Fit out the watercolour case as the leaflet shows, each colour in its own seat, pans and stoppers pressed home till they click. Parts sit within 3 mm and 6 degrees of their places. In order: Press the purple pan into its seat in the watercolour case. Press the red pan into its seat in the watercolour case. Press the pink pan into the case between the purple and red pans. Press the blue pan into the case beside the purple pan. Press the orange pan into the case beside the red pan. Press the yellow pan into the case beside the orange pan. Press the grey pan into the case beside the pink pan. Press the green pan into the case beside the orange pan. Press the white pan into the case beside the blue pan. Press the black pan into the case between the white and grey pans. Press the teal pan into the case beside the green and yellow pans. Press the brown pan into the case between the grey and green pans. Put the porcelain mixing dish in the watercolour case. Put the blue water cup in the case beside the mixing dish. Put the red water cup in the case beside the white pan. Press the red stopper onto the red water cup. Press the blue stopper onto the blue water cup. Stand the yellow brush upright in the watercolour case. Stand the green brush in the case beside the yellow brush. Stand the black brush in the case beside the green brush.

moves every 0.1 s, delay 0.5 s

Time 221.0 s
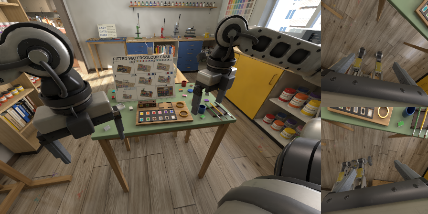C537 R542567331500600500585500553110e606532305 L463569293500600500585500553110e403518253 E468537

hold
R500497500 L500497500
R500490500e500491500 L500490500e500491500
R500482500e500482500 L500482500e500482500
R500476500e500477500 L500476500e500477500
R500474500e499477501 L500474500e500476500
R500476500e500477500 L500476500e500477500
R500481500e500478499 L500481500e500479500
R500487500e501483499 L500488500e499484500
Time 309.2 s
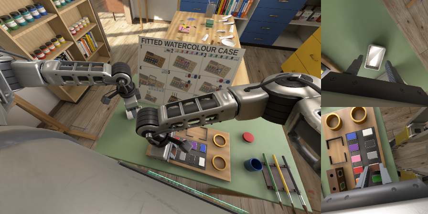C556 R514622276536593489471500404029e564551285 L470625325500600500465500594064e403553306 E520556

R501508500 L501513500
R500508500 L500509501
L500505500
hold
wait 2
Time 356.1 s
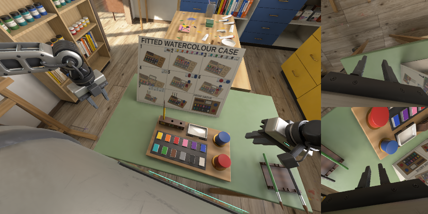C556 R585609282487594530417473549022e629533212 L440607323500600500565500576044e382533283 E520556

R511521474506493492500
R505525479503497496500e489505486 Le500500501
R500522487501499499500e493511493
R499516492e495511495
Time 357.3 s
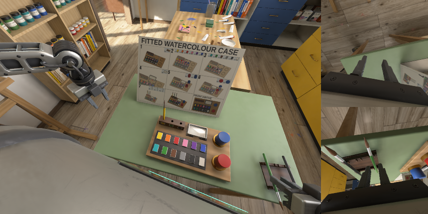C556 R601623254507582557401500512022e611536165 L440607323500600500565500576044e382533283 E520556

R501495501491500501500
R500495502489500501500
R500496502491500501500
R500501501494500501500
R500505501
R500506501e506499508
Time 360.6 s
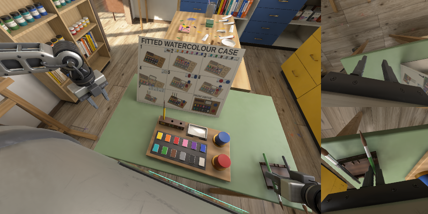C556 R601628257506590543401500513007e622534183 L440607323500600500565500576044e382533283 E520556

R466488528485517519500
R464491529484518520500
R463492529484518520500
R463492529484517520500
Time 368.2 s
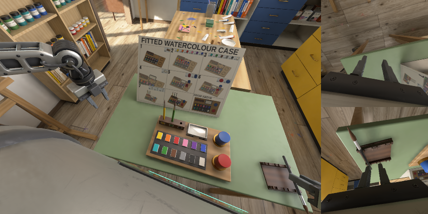C556 R615619254507582556401499513022e613527168 L440606323500600500565500576044e382533283 E520556

hold
R500501500
hold
R500500500
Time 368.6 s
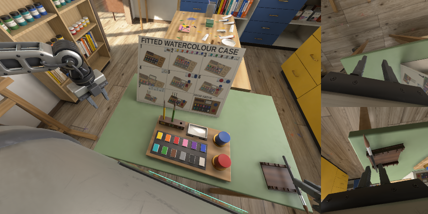C556 R619622251507582557401500512022e613527169 L440606323500600500565500576044e382533283 E520556

hold
hold
R500505504
R501511508
R501512509
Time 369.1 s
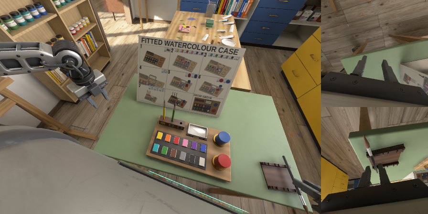C556 R618623251507582557401500512022e614527169 L440606323500600500565500576044e382533283 E520556

R500510507
R500507504
R500504503
R500502502
R500501500500500500485
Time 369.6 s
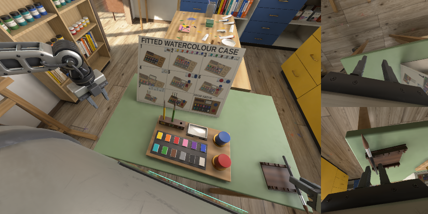C556 R619625254507582557401500512022e615529170 L440606323500600500565500576044e382533283 E520556

hold
hold
hold
hold
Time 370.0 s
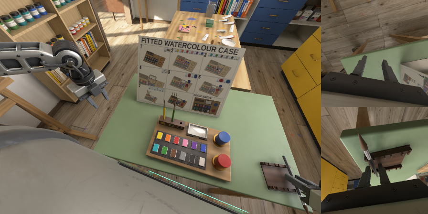C556 R619628255507582557401500512022e616532173 L440606323500600500565500576044e382533283 E520556

hold
R500499500
R499489501
R498477502
R491468508497503503500
R482465515494507507500
R472472523490511513500
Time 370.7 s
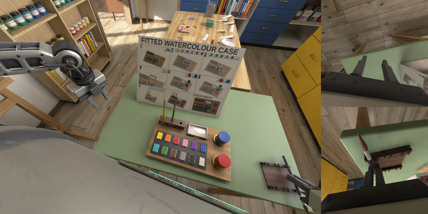C556 R619628255507582557401500512007e617532173 L440606323500600500565500576044e382533283 E520556

R465482527487515517500
R462489529485517519500
R461492529484518520500
R460493529483518520500
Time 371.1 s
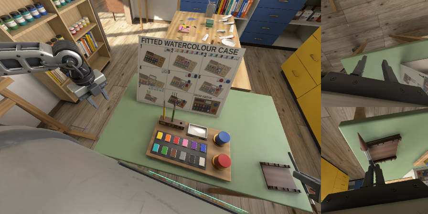C556 R616618258506584555401497516007e615528171 L440606323500600500565500576044e382533284 E520556

R460492530484517520500
R459491529484517520500e509508556
R458491528484518520500e505503553
R456490526484518520500e501504548
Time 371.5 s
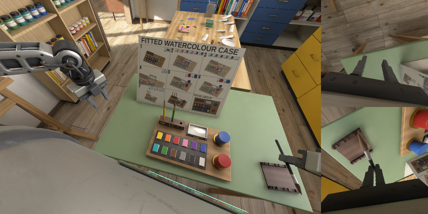C556 R602610269494593537411479539007e622531182 L440606323500600500565500576044e382533283 E520556

R454490523484518520500
R452490520484517520500
R450489518485517520500
R450489516485518520500
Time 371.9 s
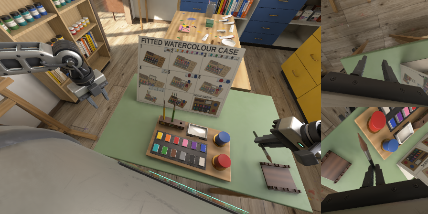C556 R584607282473594518433468567007e628536205 L440607323500600500565500576044e382533283 E520556

R450489515484518519500
R451488515484518519500
R452488515486517519500
R456490513488514516500
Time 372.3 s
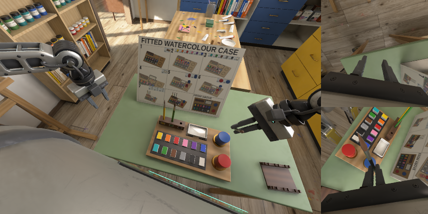C556 R564603291449586507463471588007e628539225 L440607323500600500565500576044e382533284 E520556

R460493513491511512500e489508521
R464497512494507508500
R469502510497503504500
R480508506
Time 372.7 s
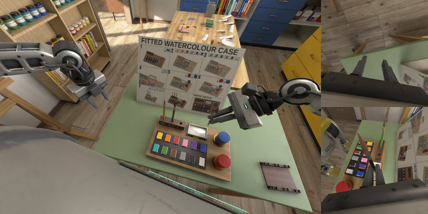C556 R543598298428569505495487599007e624544237 L440607323500600500565500576044e382533283 E520556

R491511503
R498509501
R500504501501501500500
R500501500
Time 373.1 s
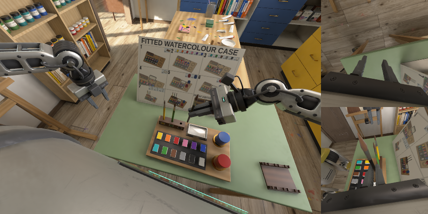C556 R526596304419558508509500600007e619548246 L440607323500600500565500576044e382533284 E520556

hold
hold
hold
hold
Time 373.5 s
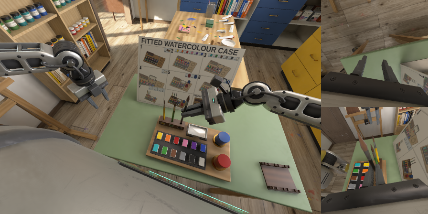C556 R522599305419558508510500600007e616551251 L440607323500600500565500576044e382533284 E520556

R500503500
R500506499
R500508499
R500508499
R500506500
hold
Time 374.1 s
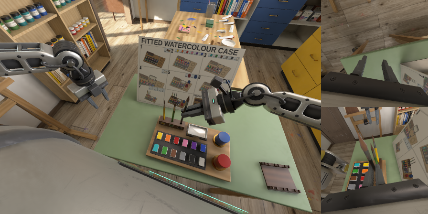C556 R522599305419558509510500599007e616551250 L440607323500600500565500576044e382533284 E520556

hold
hold
R500507500
R500515500
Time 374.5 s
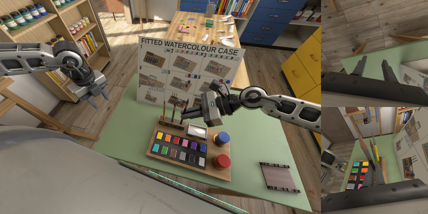C556 R522603305419558509510500599007e616553250 L440607323500600500565500576044e382533284 E520556

R500517500
R500514500
R500509500
R500504500500500500505
hold
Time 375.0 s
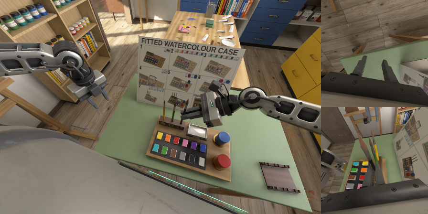C556 R522604305419558509510500599007e615553250 L440607323500600500565500576044e382533284 E520556

R500500500500500500510
hold
R502499500
R510493499
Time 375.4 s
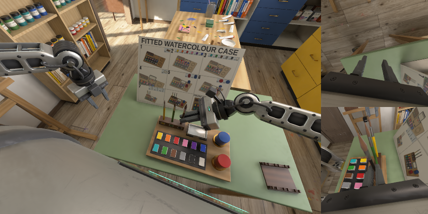C556 R522610305419558509510500599007e614557250 L440607323500600500565500576044e382533284 E520556

R520486498
R530479497
R536474497
R535475497
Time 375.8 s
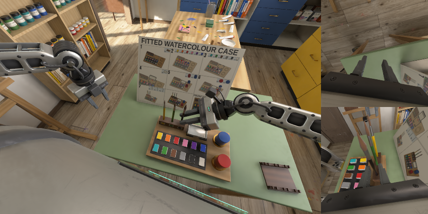C556 R522610305419557509510500599022e614557250 L440607323500600500565500576044e382533284 E520556

R530479497
R521485498
R514490499
R507495500
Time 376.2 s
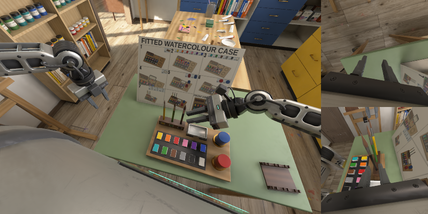C556 R530605304419558509511500599022e618554245 L440607323500600500565500576044e382533284 E520556

hold
hold
hold
hold
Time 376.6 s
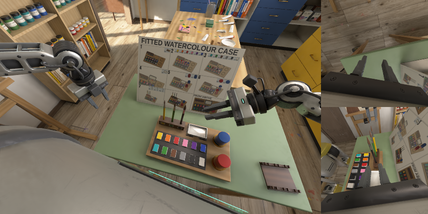C556 R543596303419558509511500599022e623548237 L440607323500600500565500576044e382533284 E520556

hold
hold
hold
hold
